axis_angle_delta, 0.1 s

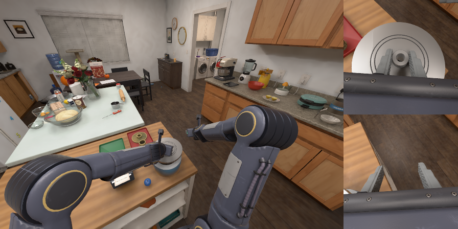R 507 -458 189, 70 -31 -64, -41 -91 0, 66. L 488 -254 174, 51 -55 -66, -73 -68 0, 31. Base. Camera 50 -46 729, 73 -40 -56, -49 -87 0

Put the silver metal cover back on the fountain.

right position: 0.0 0.0 0.0
left position: 0.0 0.1 0.0; rotation: 0.12 0.14 0.98 0.1; gripper: 0.0
base: 0.0 0.0 0.0
